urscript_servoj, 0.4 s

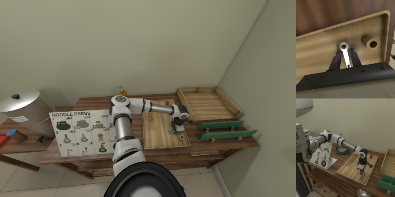R joints -23 85 109 111 102 74 1, 612 -235 19, 0 0 -100, -100 2 0, 29. Torso joints 670. Base. Camera 252 -6 706, 73 -5 -69, -7 -100 0
servoj([-0.3997, 1.4911, 1.9107, 1.9414, 1.7731, 1.2863, 0.0099])
rq_move(187)
set_torso([0.670])
set_base([0.000, 0.000, 0.0000])

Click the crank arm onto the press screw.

rq_move(254)
